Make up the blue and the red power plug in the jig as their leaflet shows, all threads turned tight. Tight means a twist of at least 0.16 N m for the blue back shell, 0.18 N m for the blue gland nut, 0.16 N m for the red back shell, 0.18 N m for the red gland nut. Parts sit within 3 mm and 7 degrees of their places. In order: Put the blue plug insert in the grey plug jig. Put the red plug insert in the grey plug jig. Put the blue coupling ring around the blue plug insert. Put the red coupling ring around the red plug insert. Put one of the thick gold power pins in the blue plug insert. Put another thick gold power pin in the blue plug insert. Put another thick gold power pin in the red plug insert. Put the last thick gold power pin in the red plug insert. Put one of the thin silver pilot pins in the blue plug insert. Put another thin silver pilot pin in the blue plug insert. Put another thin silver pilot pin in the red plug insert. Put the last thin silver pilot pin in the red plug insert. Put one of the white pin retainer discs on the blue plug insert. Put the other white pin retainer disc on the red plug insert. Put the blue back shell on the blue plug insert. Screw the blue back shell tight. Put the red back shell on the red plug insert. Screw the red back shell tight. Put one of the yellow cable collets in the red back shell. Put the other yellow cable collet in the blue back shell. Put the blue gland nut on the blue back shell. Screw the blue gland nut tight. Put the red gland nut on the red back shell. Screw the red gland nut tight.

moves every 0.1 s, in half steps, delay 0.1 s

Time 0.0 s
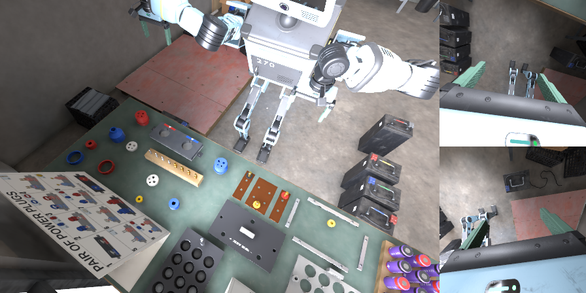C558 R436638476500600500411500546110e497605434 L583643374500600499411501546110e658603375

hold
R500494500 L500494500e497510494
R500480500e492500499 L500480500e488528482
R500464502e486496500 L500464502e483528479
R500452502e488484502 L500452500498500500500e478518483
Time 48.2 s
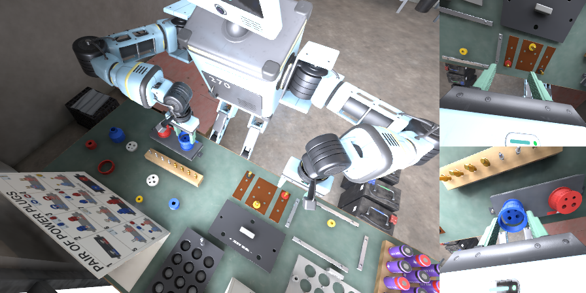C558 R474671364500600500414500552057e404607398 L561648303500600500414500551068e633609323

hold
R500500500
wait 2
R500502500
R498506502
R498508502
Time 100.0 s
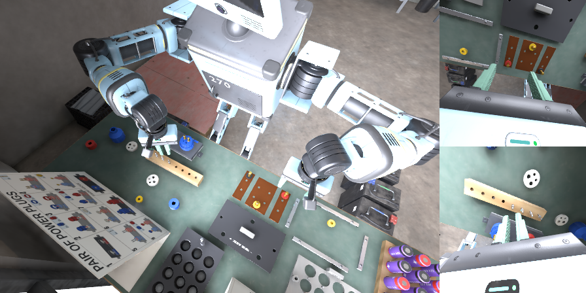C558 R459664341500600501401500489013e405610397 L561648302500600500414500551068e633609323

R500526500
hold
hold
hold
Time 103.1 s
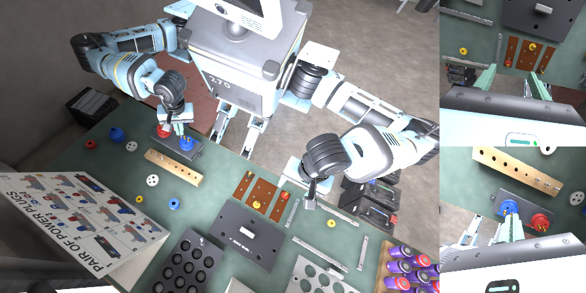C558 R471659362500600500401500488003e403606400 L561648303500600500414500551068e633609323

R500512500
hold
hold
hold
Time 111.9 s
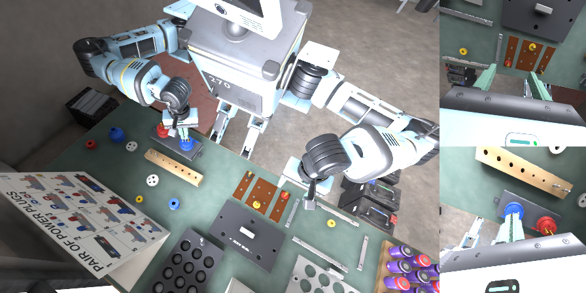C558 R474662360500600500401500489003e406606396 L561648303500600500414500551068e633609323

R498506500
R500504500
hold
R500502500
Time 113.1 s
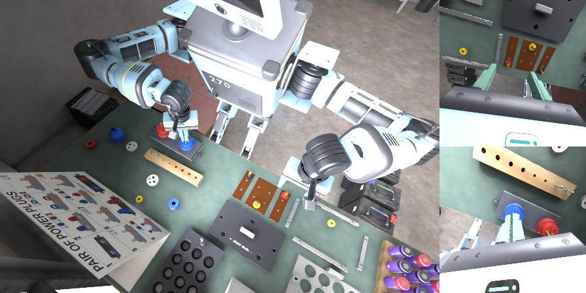C558 R474664360500600500401500489003e405608396 L561648303500600500414500551068e633609323

hold
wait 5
R500502500
R500504500
R500506500
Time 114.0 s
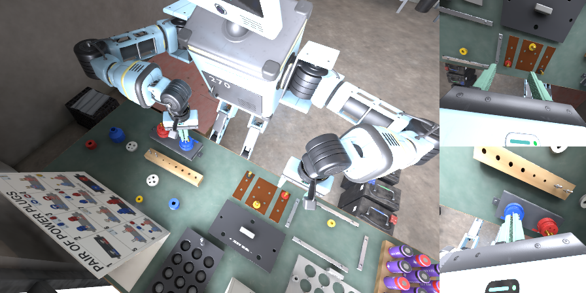C558 R474664360500600500401500489003e405608396 L561648303500600500414500551068e633609323

R500506500
R500508500
R500508500
R500508500
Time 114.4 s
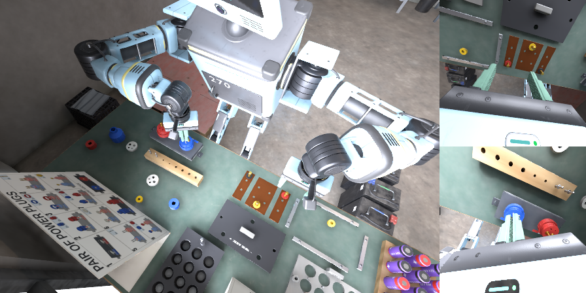C558 R474666360500600500401500489003e405609396 L561648303500600500414500551068e633609323

R500510500
R500510502
R500510502
R500508500
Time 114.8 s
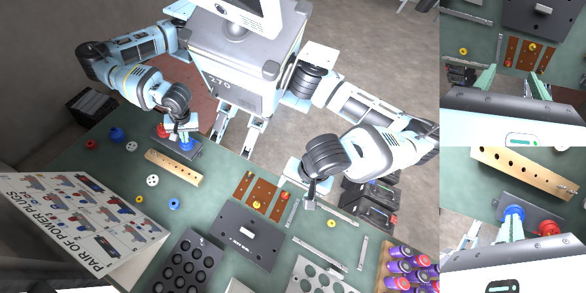C558 R474668360500600500401500489003e405610396 L561648303500600500414500551068e633609323

R500508500
R500508500
R500510500
R500510500
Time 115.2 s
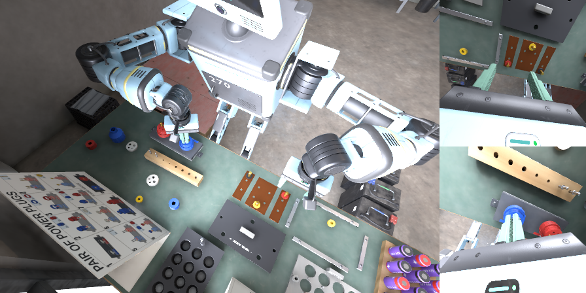C558 R474669360500600500401500489003e405611396 L561648303500600500414500551068e633609323

R500508500
R500508500
R500510500
R500510500
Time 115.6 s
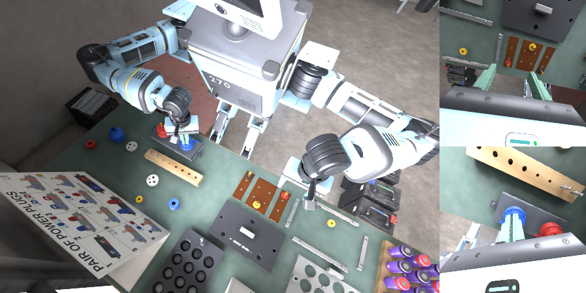C558 R474671360500600500401500489003e405612396 L561648303500600500414500551068e633609323

hold
hold
hold
R500500500500500500510
R500500500500500500508
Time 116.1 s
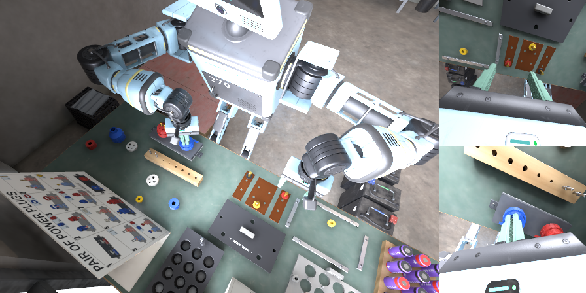C558 R474672360500600500401500489003e405613396 L561648303500600500414500551068e633609323

hold
hold
hold
hold
R492474497
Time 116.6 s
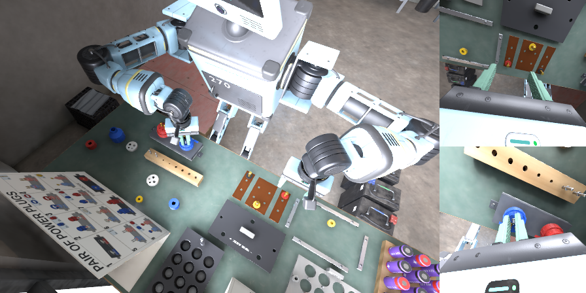C558 R474672360500600500401500489011e405613396 L561648303500600500414500551068e633609323

R479450491
R445448476500500500503
R410462462
R389476453e465488552
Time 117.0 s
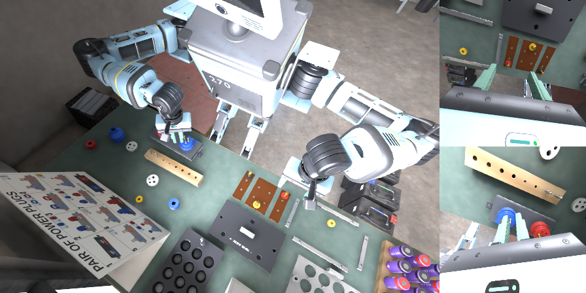C558 R462663355500600500401500489014e401608402 L561648303500600500414500551068e633609323

R393490455e474492541
R425514470
R462536485
R487536494
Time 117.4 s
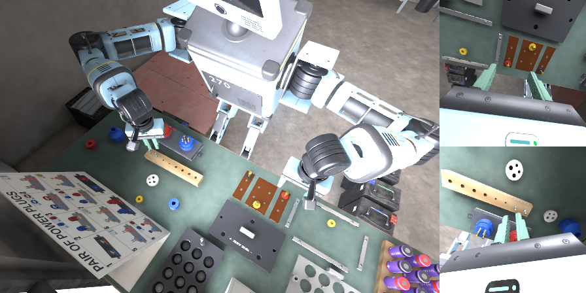C558 R446665348500600500401500489014e397610408 L561648303500600500414500551068e633609323

R496524497
R500512500
hold
hold
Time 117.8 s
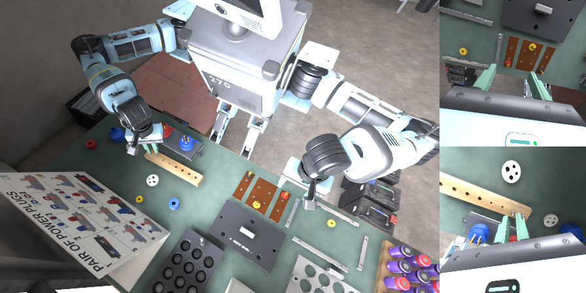C558 R445668348500600500401500489014e397611408 L561648303500600500414500551068e633609323

hold
hold
R500522500
R502542498
R502546500
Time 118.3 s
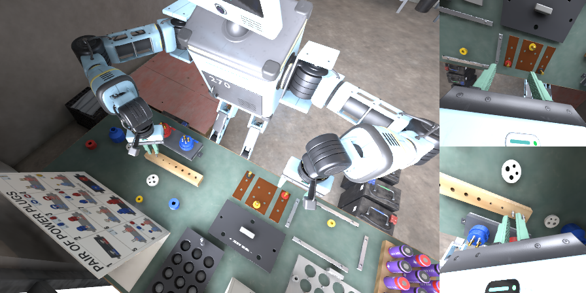C558 R446673348500600500401500489014e397614408 L561648303500600500414500551068e633609323

R500534500
R500518500
hold
R500500500
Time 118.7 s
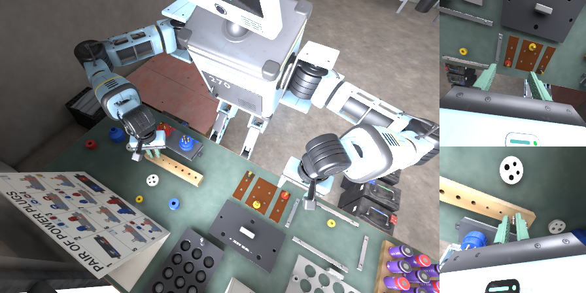C558 R446677348500600500401500489014e397616408 L561648303500600500414500551068e633609323

hold
hold
R500500500500500500486
hold
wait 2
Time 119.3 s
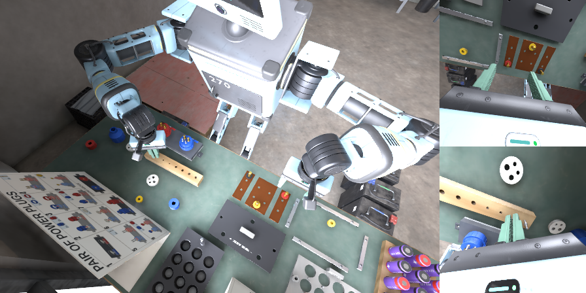C558 R446677348500600500401500489003e397616408 L561648303500600500414500551068e633609323

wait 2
R500478500
R500454500
R499438506e497464506
R500432518e494460513
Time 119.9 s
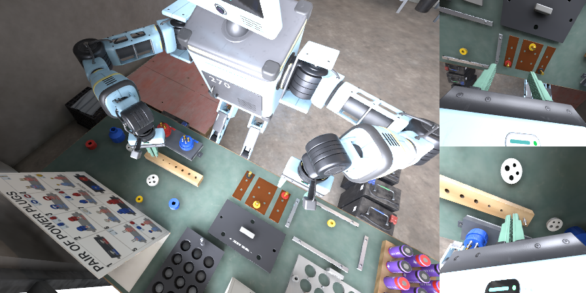C558 R446671348500600500401500489003e397612409 L561648303500600500414500551068e633609323

R499430552e480462540
R498436587e471470563
R499454611e467480580
R499478613e471490583
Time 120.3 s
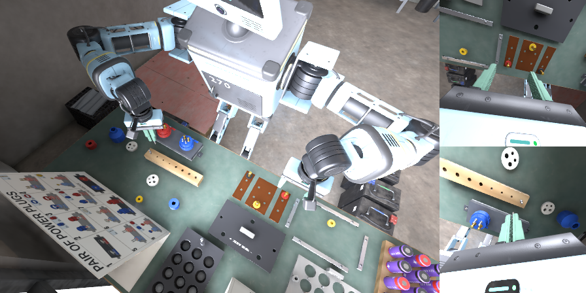C558 R445657361500600499401500489003e392605421 L561648303500600500414500551068e633609323

R499508585
R499530548
R501536520
R501526506
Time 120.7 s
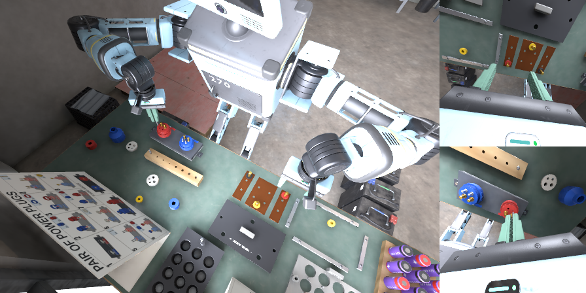C558 R445659377500600500401500489003e389608430 L561648303500600500414500551068e634609323

R500512500
hold
hold
hold
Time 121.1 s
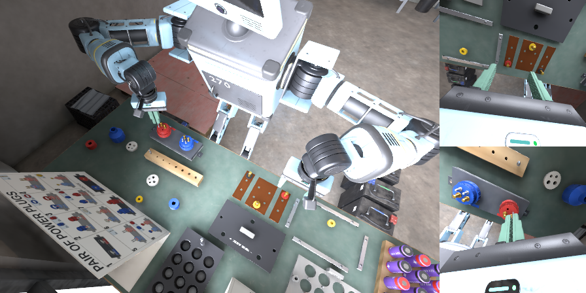C558 R445662377500600500401500489003e389608430 L561648303500600500414500551068e633609323

hold
R500502500
R500504500
R500506500
R500506500
R500504500
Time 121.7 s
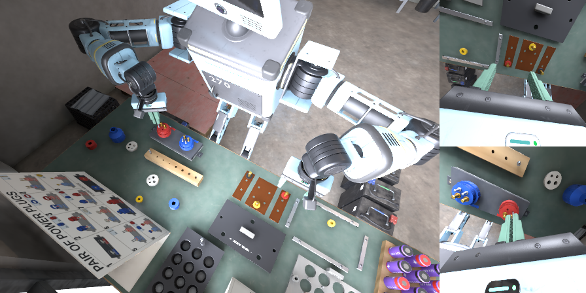C558 R445663377500600500401500489003e389609430 L561648303500600500414500551068e633609323

R500504500
R500504500
R500504500
R500506500
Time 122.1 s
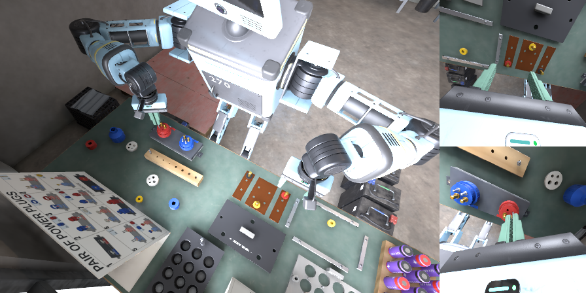C558 R445663377500600500401500489003e388609430 L561648303500600500414500551068e633609323

R500508500
R500500500
hold
R500496500
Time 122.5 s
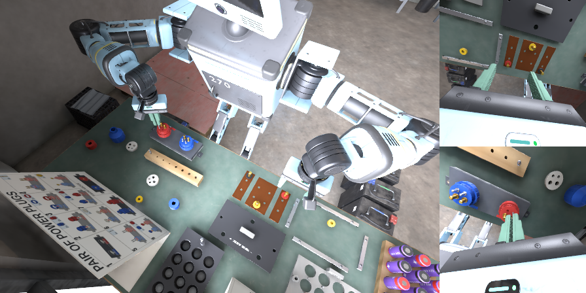C558 R445664377500600500401500489003e389610430 L561648303500600500414500551068e633609323

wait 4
R500502500
hold
R500504500
R500504500
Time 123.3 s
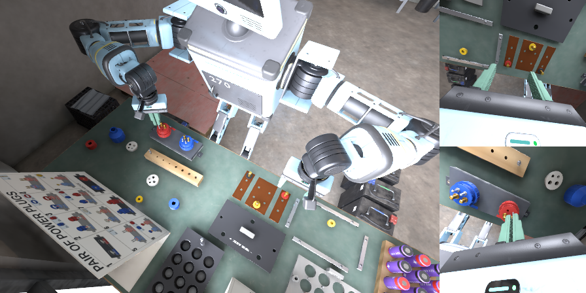C558 R445664377500600500401500489003e388610430 L561648303500600500414500551068e633609323

R500506500
R500508500
R500510500
R500508500
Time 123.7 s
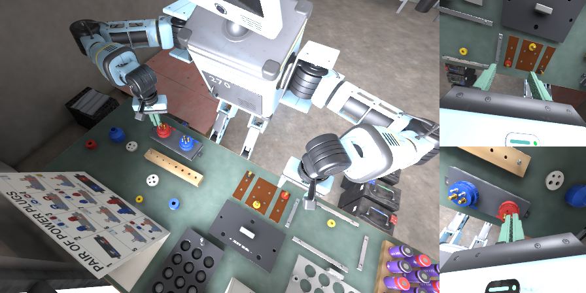C558 R445665377500600500401500489003e388611430 L561648303500600500414500551068e633609323

R500508500
R500508500
R500510500
R500510500
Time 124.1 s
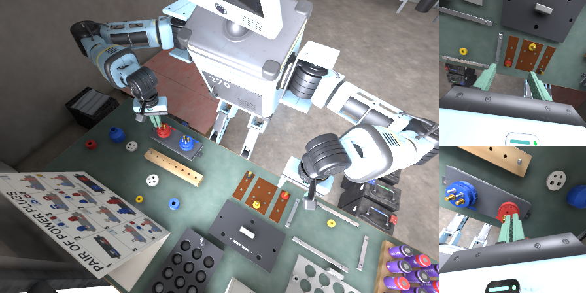C558 R445667377500600500401500489003e388612430 L561648303500600500414500551068e633609323

R500510500
R500508500
R500508500
R500508500
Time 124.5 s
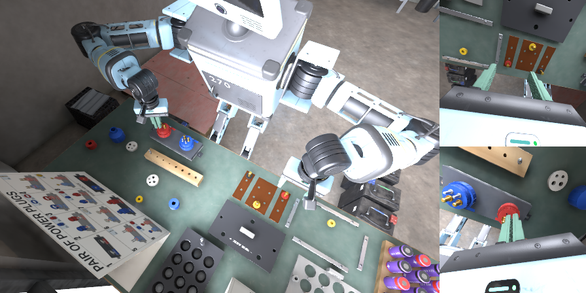C558 R445669377500600500401500489003e388613430 L561648303500600500414500551068e633609323

R500510500
R500510500
R500508500
R500508500
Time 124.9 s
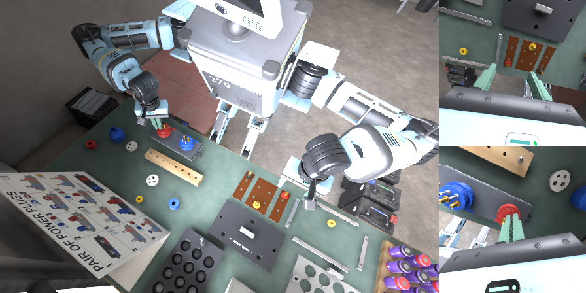C558 R445671377500600500401500489003e388614430 L561648303500600500414500551068e633609323

hold
hold
hold
R500500500500500500510
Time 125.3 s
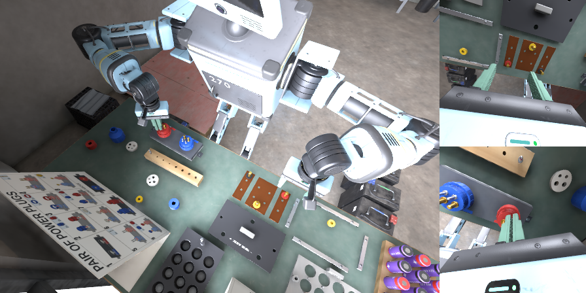C558 R445672377500600500401500489003e388614430 L561648303500600500414500551068e633609323

R500500500500500500508
hold
hold
hold
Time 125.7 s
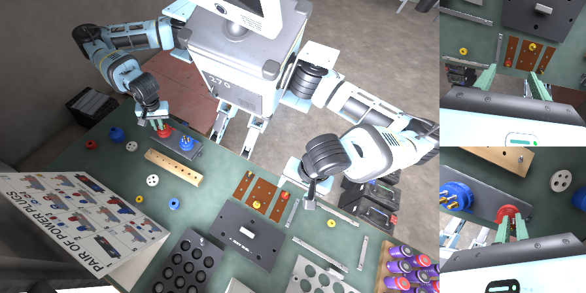C558 R445672377500600500401500489013e388614430 L561648303500600500414500551068e633609323

hold
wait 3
R499476496
R496454483500500500503
R489452448
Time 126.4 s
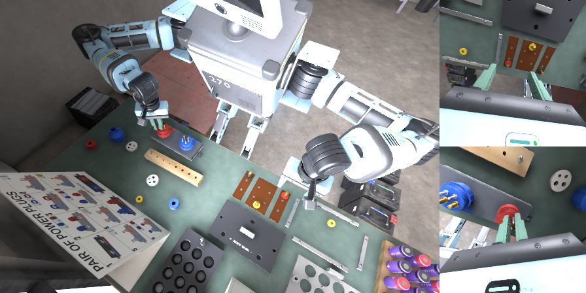C558 R445669376500600500401500489012e389612429 L561648303500600500414500551068e633609323

R480462412e515478450
R474476396e520482440
R475490400498500500500e522490444
R483514433e515504464
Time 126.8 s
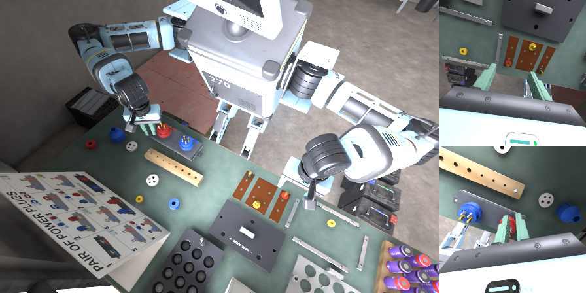C558 R441662358500600500401500489014e393609417 L561648303500600500414500551068e633609323

R492534469e509518479
R497536492
R498524498
R500510500
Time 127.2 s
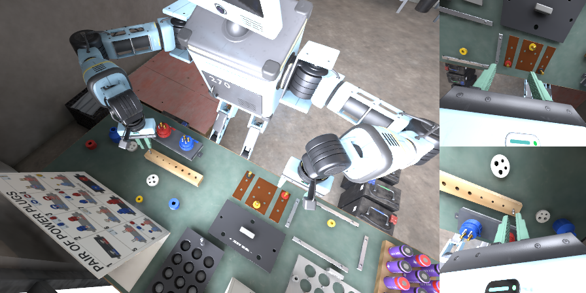C558 R439668351500600499401500489014e394612415 L561648303500600500414500551068e633609323

hold
hold
hold
hold
R500522500
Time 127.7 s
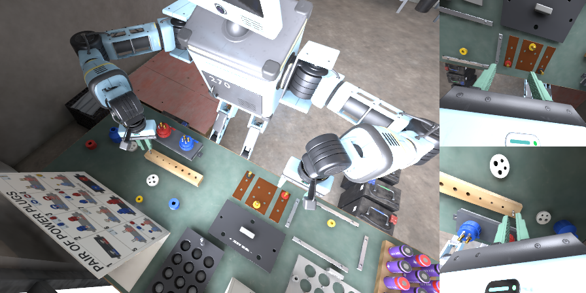C558 R439668351500600499401500489014e394612415 L561648303500600500414500551068e633609323

R500542500
R500544500
R500534500
R500518500
